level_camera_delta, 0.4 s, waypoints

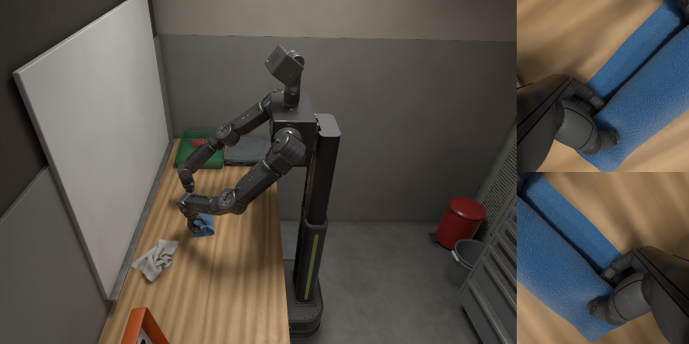R -279 1223 1384, 73 67 11, -64 73 -25, 17, tips 13 27 104, 18 57 106, 3 56 105, -10 53 102, -24 54 91. L -245 1222 1218, 71 68 18, 69 -72 2, 21, tips 13 -25 104, 17 -58 105, 3 -58 105, -10 -53 102, -23 -55 92. Base. Camera 1254, 1 59 81, 100 -2 0

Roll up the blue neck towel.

R490494498500500504499t499500500i500499500m500499499r500499500l500500500 L490496498500500503499t500499499i500500500r500502500l500501500 B500500500
